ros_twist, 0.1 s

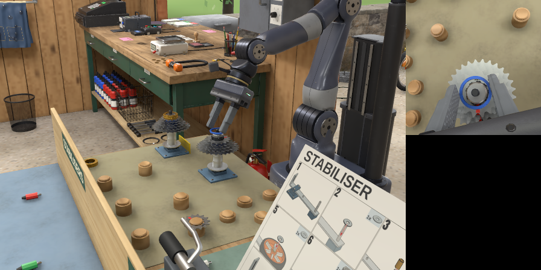R 441 46 1026, 53 13 -84, 23 -97 -1, 41. Base. Camera 987 1044 1457, -42 -83 -37, -89 45 -1

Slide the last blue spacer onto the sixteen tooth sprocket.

twist: {linear: {x: 0.000, y: 0.001, z: -0.020}, angular: {x: -0.04, y: -0.08, z: 0.00}}
gripper: {position: 0.023}
cmd_vel: {linear: {x: 0.000, y: 0.000}, angular: {z: 0.00}}
